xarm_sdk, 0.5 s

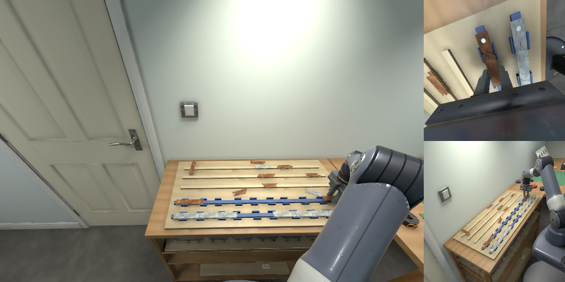R 501 -345 47, 0 0 -100, -99 -11 0, 23. Base. Camera 28 161 674, 80 8 -59, 10 -99 0
arm.set_servo_cartesian([501.4, -344.7, 46.8, 180.0, -0.1, -83.6])
arm.set_gripper_position(175)
base.move(0.0, 0.0, 0.0)

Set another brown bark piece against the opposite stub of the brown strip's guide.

arm.set_servo_cartesian([502.2, -342.0, 38.0, 179.9, -0.1, -83.6])
arm.set_gripper_position(128)
